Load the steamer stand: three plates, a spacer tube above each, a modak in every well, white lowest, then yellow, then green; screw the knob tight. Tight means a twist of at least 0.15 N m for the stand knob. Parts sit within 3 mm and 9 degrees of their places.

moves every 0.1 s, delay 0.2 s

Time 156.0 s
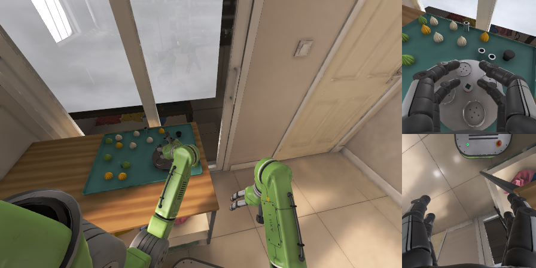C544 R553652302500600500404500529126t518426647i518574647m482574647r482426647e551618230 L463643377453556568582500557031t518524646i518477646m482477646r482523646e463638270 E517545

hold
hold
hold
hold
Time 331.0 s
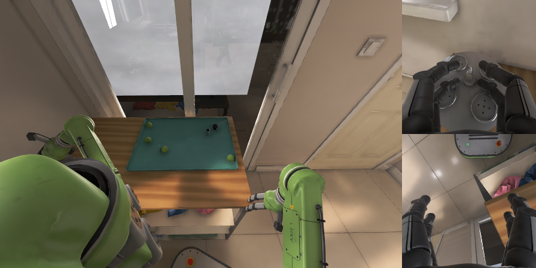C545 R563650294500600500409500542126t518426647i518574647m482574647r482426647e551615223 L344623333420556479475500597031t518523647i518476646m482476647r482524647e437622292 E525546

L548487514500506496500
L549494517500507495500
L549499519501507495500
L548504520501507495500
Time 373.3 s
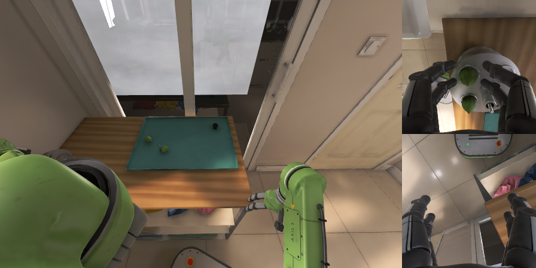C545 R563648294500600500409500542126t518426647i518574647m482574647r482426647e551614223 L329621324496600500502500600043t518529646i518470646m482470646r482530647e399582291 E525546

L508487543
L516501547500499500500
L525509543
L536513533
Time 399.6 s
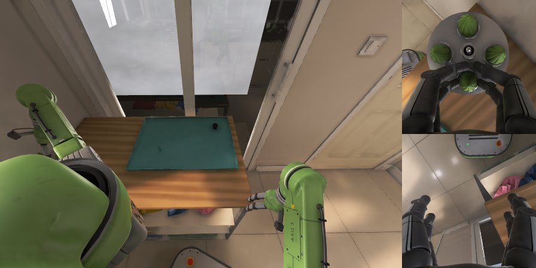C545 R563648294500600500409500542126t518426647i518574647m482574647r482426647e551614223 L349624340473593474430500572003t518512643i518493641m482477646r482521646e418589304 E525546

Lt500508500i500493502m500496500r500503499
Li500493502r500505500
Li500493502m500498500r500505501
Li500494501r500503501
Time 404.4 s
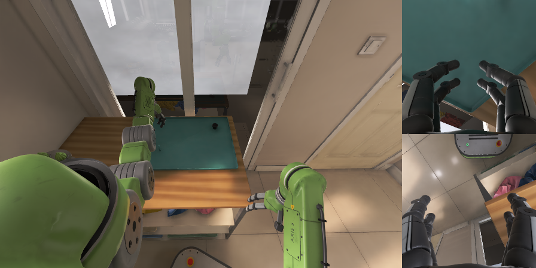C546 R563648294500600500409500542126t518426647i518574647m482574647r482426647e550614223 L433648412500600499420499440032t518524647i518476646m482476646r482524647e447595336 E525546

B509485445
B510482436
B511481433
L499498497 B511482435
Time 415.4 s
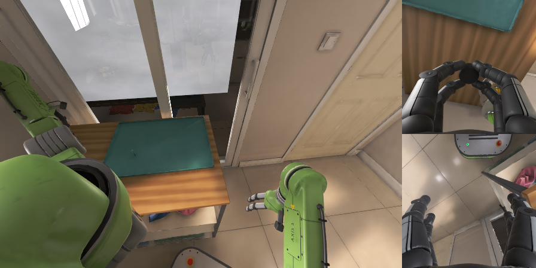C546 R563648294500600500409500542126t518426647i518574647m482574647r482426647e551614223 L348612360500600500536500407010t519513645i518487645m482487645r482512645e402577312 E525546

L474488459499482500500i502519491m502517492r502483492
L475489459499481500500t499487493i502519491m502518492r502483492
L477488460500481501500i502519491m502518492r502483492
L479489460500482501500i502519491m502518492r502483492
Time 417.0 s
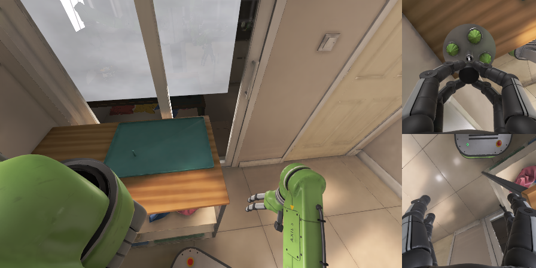C545 R563649294500600500409500542126t518426647i518574647m482574647r482426647e551615223 L315600313500600500591500459010t519513645i518487645m482487645r482512645e384562289 E525546

Li503519491m503518492r503483492
L502500499i503519491m503518492r503483492
Li503519491m503518492r503483492
Li503519491m503518492r503483492
Li503519491m503518492r503483492
Li503519491m503518492r503483493
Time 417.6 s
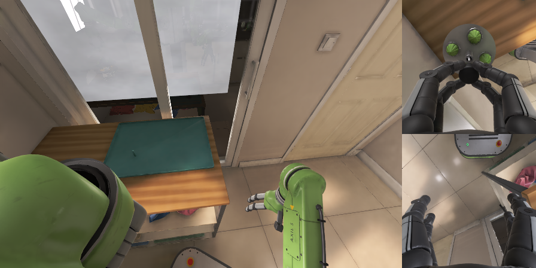C545 R563649294500600500409500542126t518426647i518574647m482574647r482426647e551615223 L315600313500600500591500459010t519513645i518487645m482487645r482512645e385562289 E525546

L502506500i503519491m503518492r503483493
L503515502500500499500t498487494i503519491m503518492r503483492
L503518502i503519491m503518492r503483492
L502516500i503519491m503518492r503483492
L501511499i503519492m503518492r503483493
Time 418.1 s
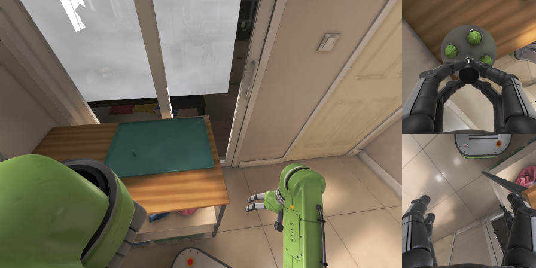C545 R563649294500600500409500542126t518426647i518574647m482574647r482426647e551615223 L316604314501600500591499459010t519513645i518487645m482487645r482512645e384565289 E525546

L501507498i503519492m503518492r503483493
L501504499i503519492m503518492r503483493
L502504499i503519491m503518492r503483492
Li503519491m503518492r503483492
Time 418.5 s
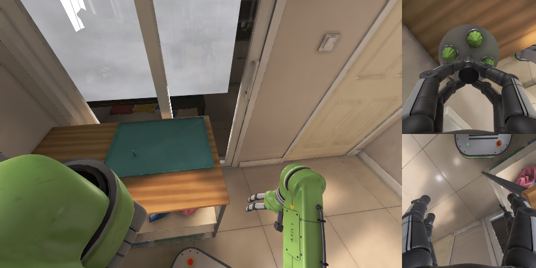C545 R563649294500600500409500542126t518426647i518574647m482574647r482426647e551615223 L316609314501600500591499459010t518513645i518487645m482487645r482512645e385570289 E525546

Li503519491m503518492r503483492
Li503519491m503518492r503483493
Li503519491m503518492r503483493
Li503519491m503518492r503483493
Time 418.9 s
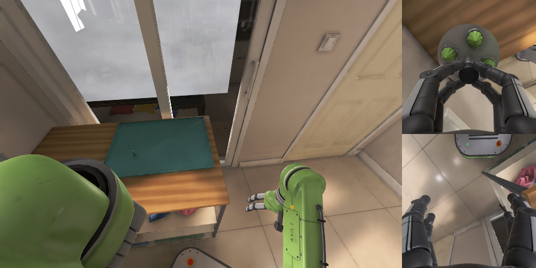C545 R563649294500600500409500542126t518426647i518574647m482574647r482426647e551615223 L316610314500600500591500459010t518513645i518487645m482487645r482512645e385571289 E525546

Li503519491m503518492r503483492
Li503519491m503518492r503483492
Li503519491m503518492r503483492
L502499500i503519492m503518492r503483493
Li503519491m503518492r503483493
Li503519491m503518492r503483493
Li503519491m503518492r503483493
L502500500t499488495i503517493m503516493r503485494
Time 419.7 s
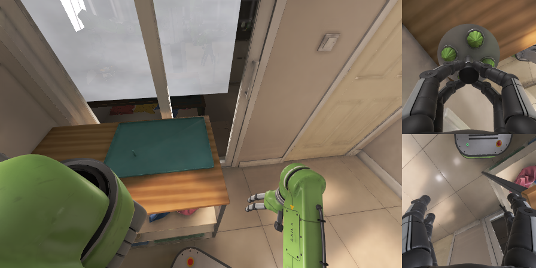C545 R563649294500600500409500542126t518426647i518574647m482574647r482426647e551615224 L316610314500600500591500459010t518513645i518487645m482487645r482512645e385571289 E525546

L502502500t499490496i503515494m503514494r503487495
L502503500i503514494m503513495r503488495
L502503500t499491496i503513495m503512495r503489496
L502503500500509500500i503512495m503511495r503489496
L502502500501529500500i503512495m503511495r503490496
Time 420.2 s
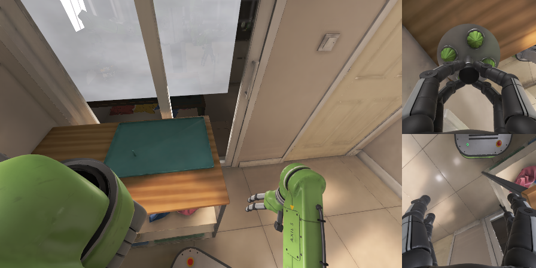C545 R563649294500600500409500542126t518426647i518574647m482574647r482426647e551615224 L316611314500600500591500459011t519513646i518487645m482487645r482513645e385572289 E525546

L502501500501546500500i503512495m503511495r503490496
L502501500500553500500t499492496i503512495m503511496r503490496
L502501500500554500500i503512495m503511496r503490496
L502501500500554500500i503512495m503511496r503490496
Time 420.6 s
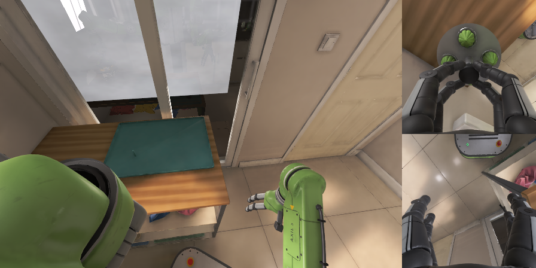C545 R563649294500600500409500542126t518426647i518574647m482574647r482426647e551615224 L316612314500600500562500421011t519513645i518486645m482487645r482513645e386571289 E525546

L502501500500554500500t499492497i503511496m503510496r503490497
L502501500500554500500i503511496m503510496r503490497e500499500
L502501500500555499500i503511496m503510496r503490497
L502501500500555499500i503511495m503510496r503490496e499501500
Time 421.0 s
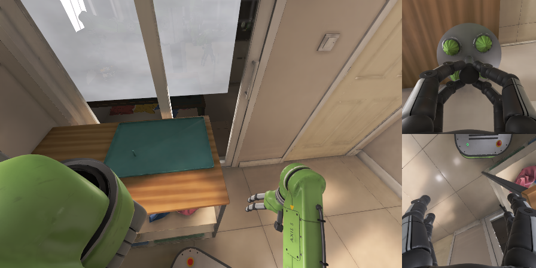C545 R563649294500600500409500542126t518426647i518574647m482574647r482426647e551615224 L316612314500600500487500401011t519513645i518487645m482487645r482513645e387567289 E525546

L502501500500554500500i503511495m503510496r503490496
L502501500500554500500i503511495m503509496r503490496e500503500
L502501500500554500500i503511496m503509497r503490497e499502500
L502501500500554500500i503511496m503509497r503490497e499501500
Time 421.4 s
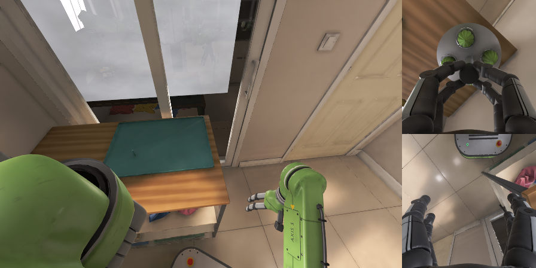C545 R563649294500600500409500542126t518426647i518574647m482574647r482426647e551614224 L316611314500600500419500441011t519514646i518487645m482487645r482513645e387566289 E525546

L502501500500554500500i503511496m503509497r503490497e499501500
L502501500500554500500i503511495m503509496r503490496e499502500
L502501500500554500500i503511495m503509496r503490496e499501500
L502501500500554500500i503511495m503509496r503490496e499501501
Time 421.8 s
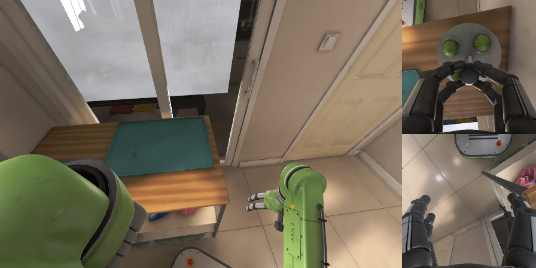C545 R563648294500600500409500542126t518426647i518574647m482574647r482426647e551614224 L316611314500600500401500517011t519514646i518487645m482487645r482513646e387566289 E525546

L502501500500554500500i503511496m503509497r503490497e499502501
L502501500500553500500i503511496m503510497r503491497e499502501
L502501500500554500500i503511496m503510497r503491497e499502501
L502501500500554500500i503511496m503510496r503491497e499501501
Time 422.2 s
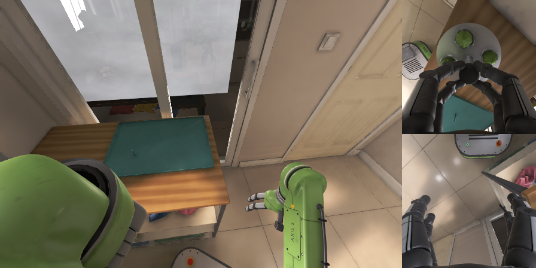C545 R563648294500600500409500542126t518426647i518574647m482574647r482426647e551614224 L316611314500600500444500583011t519513646i518486645m482487645r482513645e387566289 E525546

L502501500500554500500i503512496m503510496r503491497e499501501
L502501500500554500500i503512496m503510496r503491497
L502501500500545500500i503512495m503510496r503491497e500500500
L502501500500525500500i503512495m503510496r503491497
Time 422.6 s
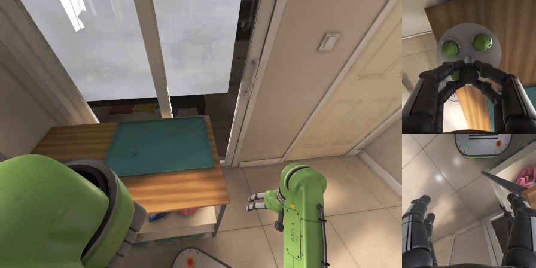C545 R563648294500600500409500542126t518426647i518574647m482574647r482426647e551614224 L316611314500600500520500598011t519513645i518486646m482487646r482513645e386566289 E525546

Li503512495m503510496r503491497
Li503512495m503511496r503491497
Li503512495m503511496r503491497
L501499500500500500500i503512495m503511496r503491497
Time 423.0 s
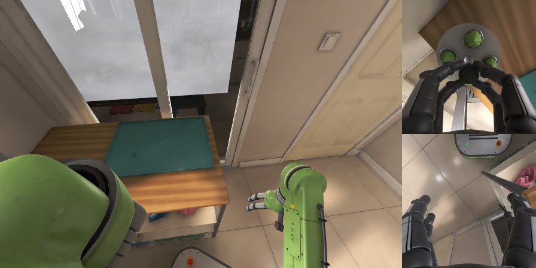C545 R563648294500600500409500542126t518426647i518574647m482574647r482426647e551614224 L316611314500600500550500586011t519513645i518486645m482487646r482513645e387566289 E525546

Li503512495m503511496r503491497
Li503512495m503511496r503491497
Li503512495m503511496r503491497
Li503512495m503511496r503491497
Li503512495m503511496r503491497
Li503512495m503511496r503491497
Li503512495m503511496r503491497
Lt499494497i503510496m503509496r503493497
Lt500498499i501504499m501503499r501497499
Lt500501500i500499500m500499500r500501500
Lt500501500i500499500m500499500r500501500
Lt500502500i500498500m500498500r500502500
Lt500503500i500498500m500498500r500503500
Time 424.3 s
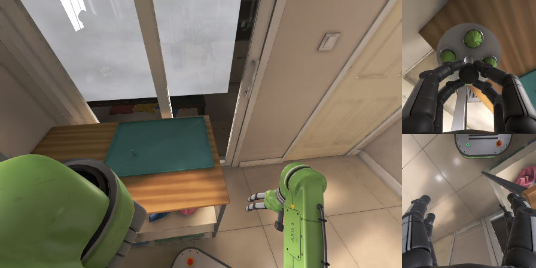C545 R563648294500600500409500542126t518426647i518574647m482574647r482426647e551614224 L316611314500600500550500586013t519514646i518485646m482485646r482514646e386566289 E525546

Lt500504500i500496500m500496500r500505500
Lm500496500r500505500
Li500497500r500503500
Li500499500m500498500r500501500
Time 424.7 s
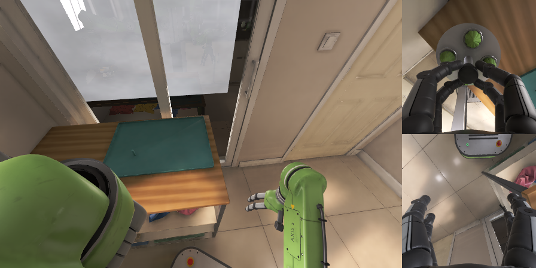C545 R563648294500600500409500542126t518426647i518574647m482574647r482426647e551614223 L316611314500600500550500586020t519518646i518482646m482482646r482517645e386566289 E525546

Li500501500r500499500
Lt500501500i500501500r500501500
L502499498500498500500t499502501i500499501r500501501
L502500499500480500500m500499501r500502501
L502500499500459500500t500502501
L502500499500448500500t500501500i500499500
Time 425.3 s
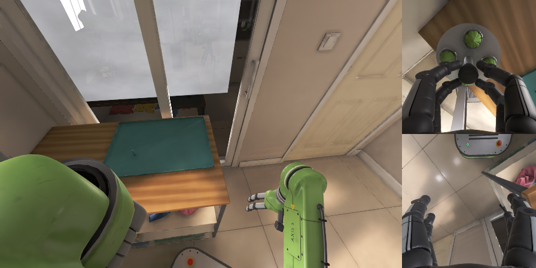C545 R563648294500600500409500542126t518426647i518574647m482574647r482426647e551614223 L316611314500600500549500587023t519520646i518480646m482480646r482520646e386566289 E525546

L501500499500446500500r500501500
L501500499500446500500e498504501
L501498499500446500500e499499500
L502498499500447500500e500499500
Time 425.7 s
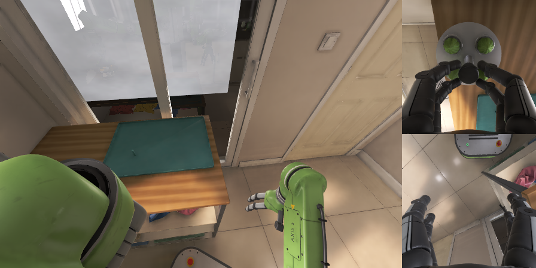C545 R563648294500600500409500542126t518426647i518574647m482574647r482426647e551614223 L316612314500600500482500598026t518521646i518479647m482479647r482521646e386570289 E525546

L502499499500447500500e500500500
L501499499500446500500e500498500
L501499499500446500500e499498501
L501498500500446500500e499500501
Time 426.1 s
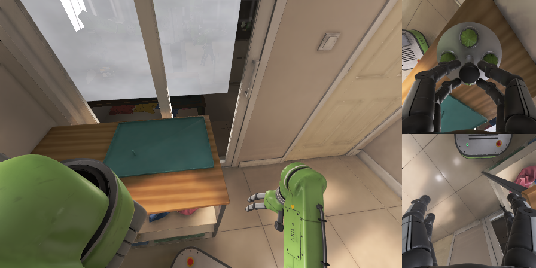C545 R563649294500600500409500542126t518426647i518574647m482574647r482426647e551614223 L316612314500600500417500556027t518521646i518479647m482479647r482522646e386571289 E525546

L501499500500446500500e499501501
L501499499500446500500e499499500
L502499499500446500500e499499500
L502498499500446500500e499500500
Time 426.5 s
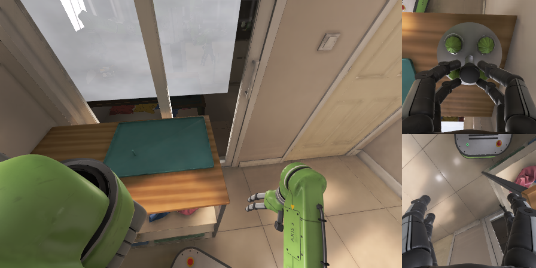C545 R563649294500600500409500542126t518426647i518574647m482574647r482426647e551614223 L316611314500600500402500478027t518521646i518479647m482479647r482522646e386570289 E525546

L501498499500446500500e499500500
L501499499500447500500e499499500
L501499499500447500500e499498500
L501499499500446500500e499499500
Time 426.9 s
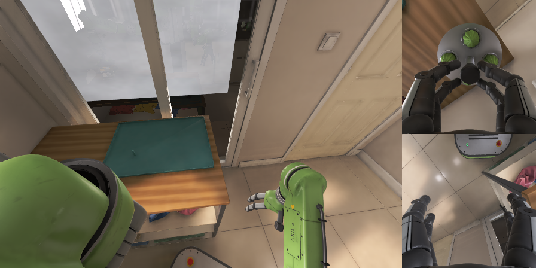C545 R563649294500600500409500542126t518426647i518574647m482574647r482426647e551614223 L316611314500600500449500414027t518521646i518479647m482479647r482522646e386570289 E525546

L501499499500445500500e499500500
L502499499500446500500e499501500
L502498499501446500500e499500500
L501499499501446500500e499500499
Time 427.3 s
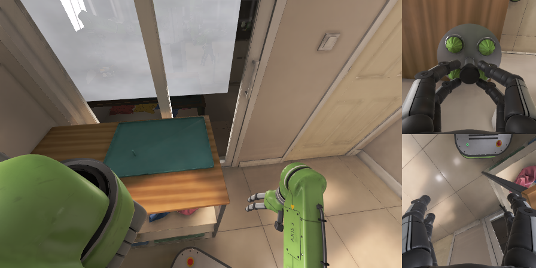C545 R563649294500600500409500542126t518426647i518574647m482574647r482426647e551614223 L316611314500600500526500403027t518521646i518479647m482479647r482522646e386570289 E525546

L501499498500446500500e499500500
L501499499500446500500e499500500
L501499499500446500500
L501499499500446500500
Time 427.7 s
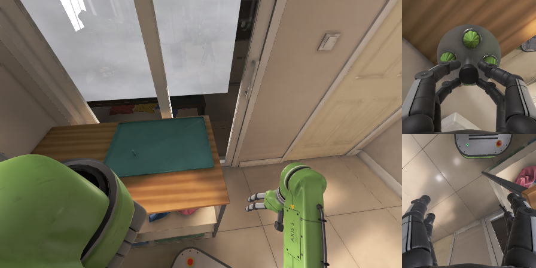C545 R563649294500600500409500542126t518426647i518574647m482574647r482426647e551614223 L316611314500600500588500452027t518521646i518479647m482479647r482522646e385570289 E525546

L502499499500449500500
L502498499500467500500
L501498499500487500500
L501499499
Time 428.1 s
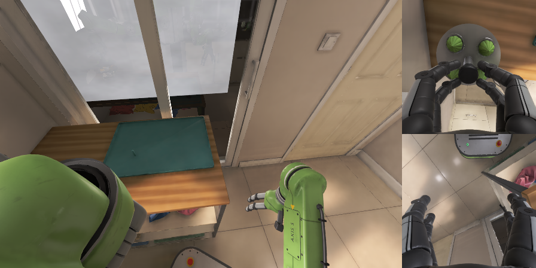C545 R563649294500600500409500542126t518426647i518574647m482574647r482426647e551614223 L316611314500600500596500529027t518521646i518479647m482479647r482522646e385573289 E525546

hold
hold
hold
Lt500495500i500505500m500505500r500495500
hold
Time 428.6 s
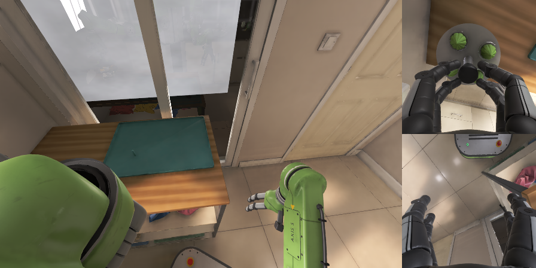C545 R563649294500600500409500542126t518426647i518574647m482574647r482426647e551614223 L316611314500600500592500540027t518521646i518479647m482479647r482522646e384573289 E525546

Lt500495500i500505500m500506500
Lt500495500i500505500m500501500r500495500
Lt500496500i500505500r500495500
Lt500501500i500500499r500495500
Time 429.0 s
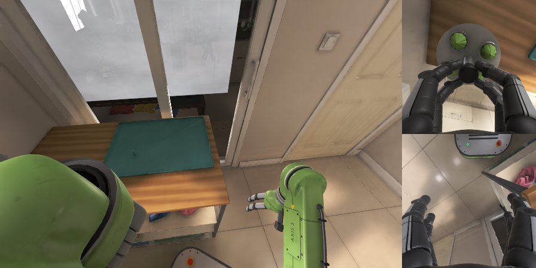C545 R563649294500600500409500542126t518426647i518574647m482574647r482426647e551614223 L316611314500600500592500540017t518516646i518483647m482483647r482517646e384573289 E525546

Lt500497499i500506498m500508498r500496499
Lt500493497i500512495m500514495r500491496
L501499499500511500500r500490495
L502499500500532500500m500511496
L502500500501549500500
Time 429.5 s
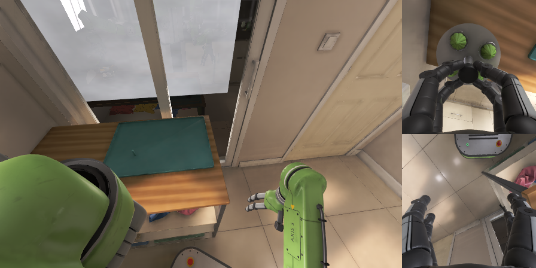C545 R563649294500600500409500542126t518426647i518574647m482574647r482426647e551614223 L316611314500600500592500540013t518514646i518485647m482484647r482514647e384573289 E525546

L502500500501555500500t500493497i500511496m500511496r500489496
L502500500500556500500t500492497i500513495m500512495r500488495
L502501500500555500500t500491496i500514494m500514494r500486494
L502501500500555500500
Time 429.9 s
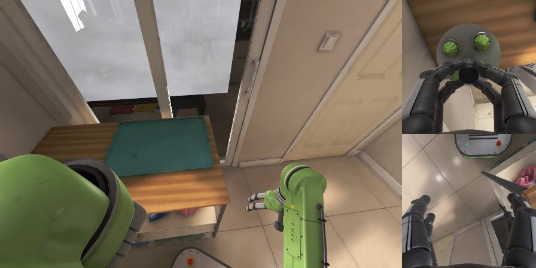C545 R563649294500600500409500542126t518426647i518574647m482574647r482426647e551614224 L316611314501600500598500478011t519513646i518486646m482485646r482514646e385571289 E525546

L502501500500556500500t499492497
L502501500500556500500e501496500
L502501500500555500500e500500500
L502501500500555500500i500513495m500513495r500487495e499501500
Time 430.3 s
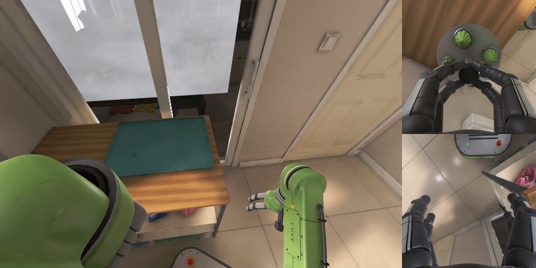C545 R563649294500600500409500542126t518426647i518574647m482574647r482426647e551614224 L316611314500600500550500413010t519512645i518486646m482486646r482514646e386567289 E525546

L502501500500556500500e499503500
L502501500500556500500e499502500
L502501500500555500500e499501500
L502501500500555500500e499501500
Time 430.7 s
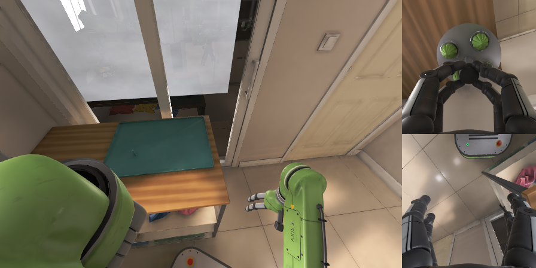C545 R563649294500600500409500542126t518426647i518574647m482574647r482426647e551614224 L316611314500600500469500405010t519512646i518487646m482486646r482514646e386567289 E525546

L502501500500555500500e499501500
L502501500500556500500e499501500
L502501500500556500500e499501500
L502501500500556500500e499501501
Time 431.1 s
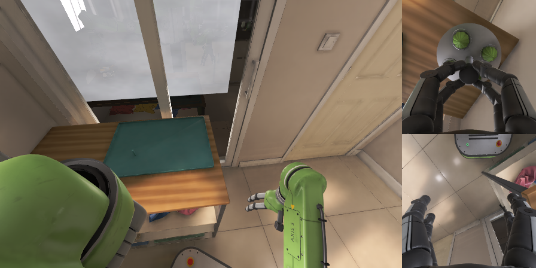C545 R563649294500600500409500542126t518426647i518574647m482574647r482426647e551614224 L316611314500600500409500458010t519512646i518487646m482486646r482514646e387566289 E525546

L502501500500555500500e499502501
L502501500500555500500e499503501
L502501500500555500500e499501501
L502501500500556500500e499500500
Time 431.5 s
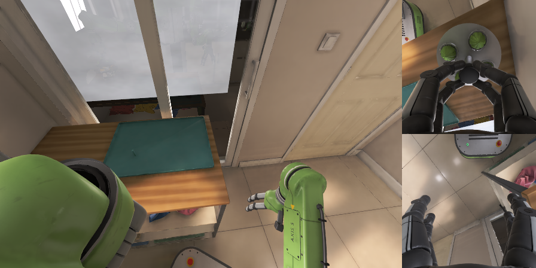C545 R563649294500600500409500542126t518426647i518574647m482574647r482426647e551614224 L316611314500600500408500539010t519512646i518487646m482486646r482514646e387566289 E525546

L502501500500556500500e499501500
L502501500500555500500e499502501
L502501500500555499500e499501501
L502501500500556499500
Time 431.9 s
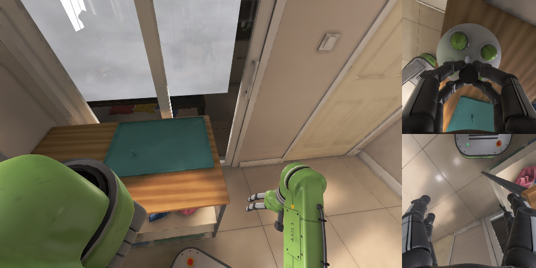C545 R563649294500600500409500542126t518426647i518574647m482574647r482426647e551614224 L316611314500600500466500594010t519512646i518487646m482486646r482514646e387566289 E525546

L502501500500556500500e501497500
L503501500500545500500e500503500
L502501500500523500500
hold
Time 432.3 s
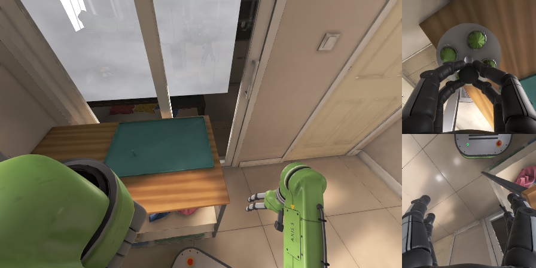C545 R563649294500600500409500542126t518426647i518574647m482574647r482426647e551614224 L316611314500600500547500588010t519512646i518486646m482486646r482513646e387565289 E525546

hold
Lt499494497i501511496m501511496r501489496
Lt500498499i500504499m500504499r500496499
Lt500501500i500499500m500499500r500501500
Lt500501500i500499500m500499500r500501500
Lt500502500i500499500m500499500r500502500
L502501499t500503500i500498500m500498500r500503500
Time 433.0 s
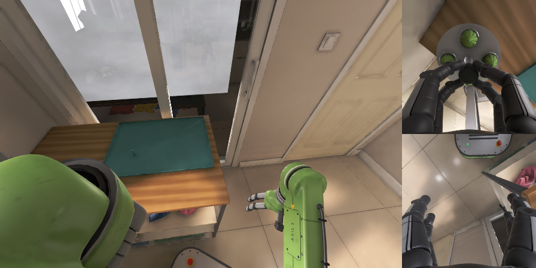C545 R563648294500600500409500542126t518426647i518574647m482574647r482426647e551614224 L316611314500600500564500577012t519513646i518485646m482484646r482514646e386566289 E525546

Lt500506500i500495500m500495500r500506500
Lt499507501i500494500m500494500r500506500
Li500494500m500494500
Lm500498500
Li500499500
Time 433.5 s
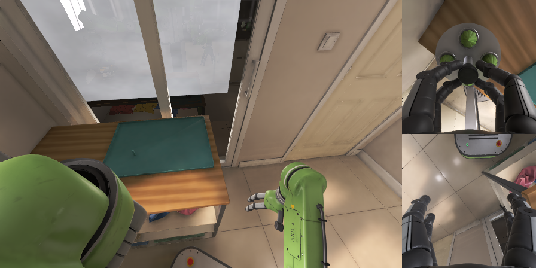C545 R563648294500600500409500542126t518426647i518574647m482574647r482426647e551614223 L316612314500600500564500577023t519519646i518480646m482480646r482519646e387566289 E525546

Li500501500m500501500
L501499499500498500500m500501500
L501499499500480500500
L501499499500458500500
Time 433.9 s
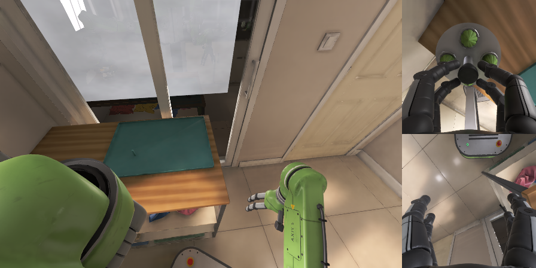C545 R563648294500600500409500542126t518426647i518574647m482574647r482426647e551614223 L316612314500600500564500577028t518521647i518478646m482478646r482522646e387566289 E525546

L501499499500447500500
L501499499500444500500
L501499499500444500500e499505501
L502499499500445500500e500500500
